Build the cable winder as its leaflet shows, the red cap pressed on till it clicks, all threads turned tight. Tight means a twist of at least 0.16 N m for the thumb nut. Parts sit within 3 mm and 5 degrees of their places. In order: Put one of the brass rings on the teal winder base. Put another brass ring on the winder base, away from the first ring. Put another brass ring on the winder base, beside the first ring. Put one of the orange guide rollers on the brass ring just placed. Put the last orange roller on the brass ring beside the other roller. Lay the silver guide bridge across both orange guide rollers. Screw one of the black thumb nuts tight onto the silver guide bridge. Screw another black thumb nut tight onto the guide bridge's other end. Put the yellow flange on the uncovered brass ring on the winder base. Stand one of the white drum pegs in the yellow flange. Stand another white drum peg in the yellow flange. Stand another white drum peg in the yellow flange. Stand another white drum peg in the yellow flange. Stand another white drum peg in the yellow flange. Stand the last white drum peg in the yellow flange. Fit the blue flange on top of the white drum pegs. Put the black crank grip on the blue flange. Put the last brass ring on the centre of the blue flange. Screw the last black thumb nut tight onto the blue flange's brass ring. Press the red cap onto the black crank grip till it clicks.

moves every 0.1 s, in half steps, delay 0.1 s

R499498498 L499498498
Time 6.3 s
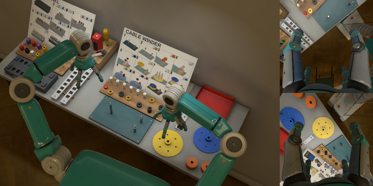C555 R536856455500600501409500542126t500427623i572500623m500572623r428500623e590816408 L446827500500600500591500458126t500573623i573500623m500427623r427500623e392792456

R499492498e500506504 L499492498e496506509
R499480498e502510511 L498480497e490510522
R499466498e501504513 L498466497e489504528
R499454498e498492513 L498454497e493494527
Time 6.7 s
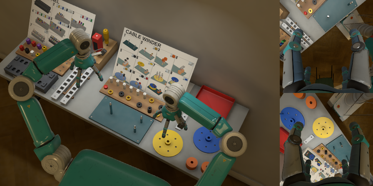C555 R536852455500600501409500542126t500427623i572500623m500572623r428500623e590816409 L446823500500600501591501458126t500573623i573500623m500427623r427500623e391793460

R500444496e495484510 L500444496e499488526
R500446496e495480508 L499448498e502484522
R500454500e496476505 L500456500e500480516
R500458500e496476505 L500458500e501478513
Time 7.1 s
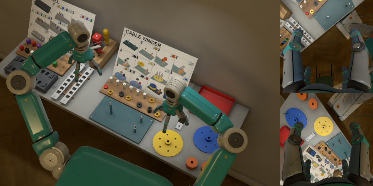C555 R536841455500600501409500542126t500427623i572500623m500572623r428500623e589812411 L446812500500600501591501458126t500573623i573500623m500427623r427500623e391789465

R499458498e496476505 L499458498e502480515
R499458498e496476505 L499458498e502480515
R499460498e496478505 L499460498e504480514
R499462498e497482507 L499462498e503476510
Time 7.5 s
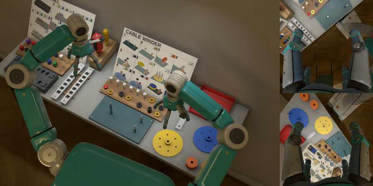C555 R536832455500600501409500542126t500427623i572500623m500572623r428500623e588807412 L446803500500600501591501458126t500573623i573500623m500427623r427500623e391784468

R501472497e499488505 L501472497e498472504
R500486500e500500507 L501486497e497480502
Re499506505 Le498494501
hold
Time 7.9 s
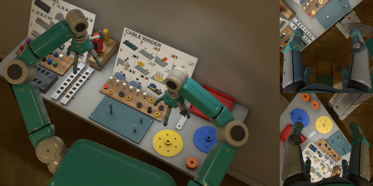C555 R536829455500600501409500542126t500427623i572500623m500572623r428500623e587806413 L446800500500600501591501458126t500573623i573500623m500427623r427500623e391781468

hold
hold
E500501
L499496498 E501508
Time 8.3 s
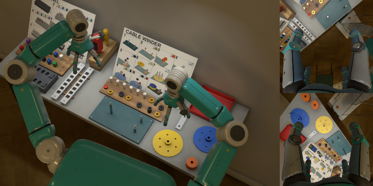C555 R536829455500600501409500542126t500427623i572500623m500572623r428500623e587806413 L446800500500600501591501458126t500573623i573500623m500427623r427500623e391781468

E501519
E502523
hold
hold
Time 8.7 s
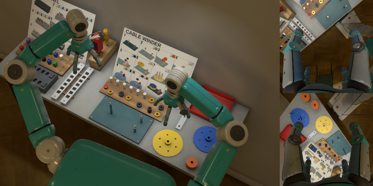C555 R536829455500600501409500542126t500427623i572500623m500572623r428500623e587806413 L446800500500600501591501458126t500573623i573500623m500427623r427500623e391781468

hold
hold
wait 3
B500500501
B500500507
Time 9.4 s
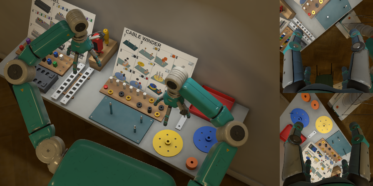C555 R536829456500600501409500542126t500427623i572500623m500572623r428500623e587806413 L446800500500600501591501458126t500573623i573500623m500427623r427500623e391781468

B500500517
R498496497 B500500528
L495496496 B500501536
B500502544
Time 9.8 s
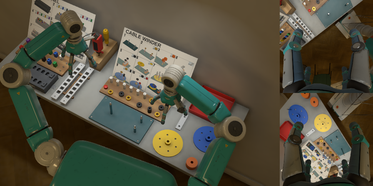C555 R530829459500600501406500535126t500427623i572500623m500572623r428500623e585806421 L438800497500600501593501464126t500573623i573500623m500427623r427500623e385781461

R498498501 B500504551
L498500501 B500505559
L497498499 B500507565
B500509569
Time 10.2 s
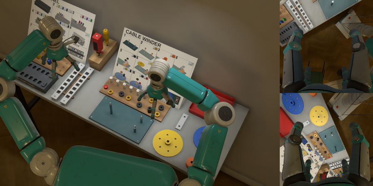C555 R516829467500600501402500518126t500427623i572500623m500572623r428500623e576806439 L418800488499600501598501481126t500573623i573500623m500427623r427500623e372781443

B500512572
R498498500 B501514577
L498498498 B502517580
B502519579
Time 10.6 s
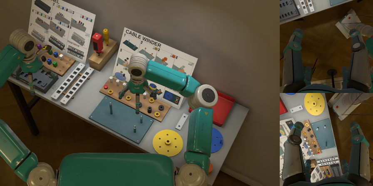C555 R491829473500600501400500492126t500427623i572500623m500572623r428500623e560806459 L392800467499600501600501508126t500573623i573500623m500427623r427500623e360781417

B503522575
B504525571
B504528564
B503531553
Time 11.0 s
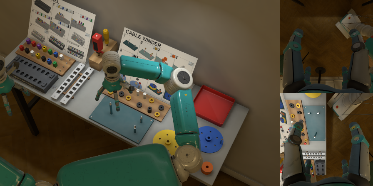C555 R471829474500600501404500471126t500427623i572500623m500572623r428500623e537806478 L374800447499600501596501529126t500573623i573500623m500427623r427500623e355781387

L502498500498500500500 B503533550
L502496499 B502535548
B501538537
B501539532
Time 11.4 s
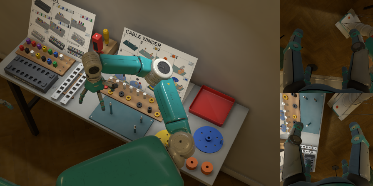C555 R455829473500600501411500455126t500427623i572500623m500572623r428500623e520806487 L364800431500600500590501544126t500573623i573500623m500427623r427500623e355781368

B501541527
B500543513
R502498501 L501498503 B499544504
hold
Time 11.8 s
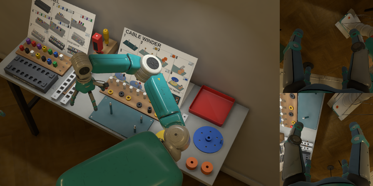C555 R449829473500600500414500450126t500427623i572500623m500572623r428500623e513806491 L361800425500600500587501550126t500573623i573500623m500427623r427500623e356781361

B505544502
B517544502
B530544488
R496504512 L495504515 B541542480
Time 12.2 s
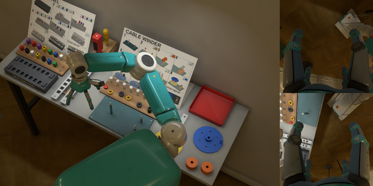C555 R441828477499600501416500446126t500427623i572500623m500572623r428500623e504806499 L355800426499600500585500553126t500573623i573500623m500427623r427500623e352781363

B549541477
B556540476
R499496497 B559538475
B559537474
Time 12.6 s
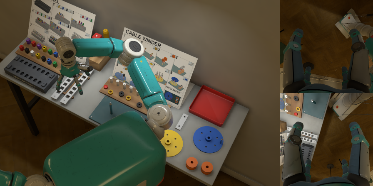C555 R428828498499600501416500446126t500427623i572500623m500572623r428500623e491806520 L342800447499600500584501553126t500573623i573500623m500427623r427500623e339781384

B555536473
R504496496 B550535473
B541534472
B530534472
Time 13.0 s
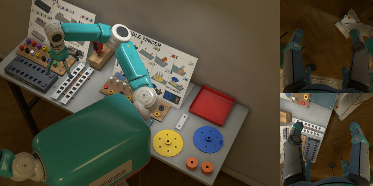C555 R416829518500600500416500446126t500427623i572500623m500572623r428500623e479806538 L330800467500600499585501553126t500573623i573500623m500427623r427500623e327781403

L504496496 B517534473
B506534471
B500534465
B497532471
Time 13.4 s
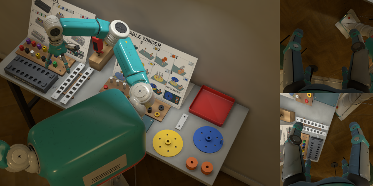C555 R419828523499600501412500452126t500427623i572500623m500572623r428500623e484806540 L330800477499600500588501548126t500573623i573500623m500427623r427500623e323781414

B497530476
B497529470
B496529457
B495526452
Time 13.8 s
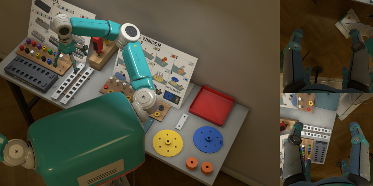C555 R430829525500600501407500462126t500427623i572500623m500572623r428500623e496806534 L336800490499600500593501537126t500573623i573500623m500427623r427500623e322781428

R504498501 L504496501 B495524449
B496522441
L500498500 B496520434
B496518427
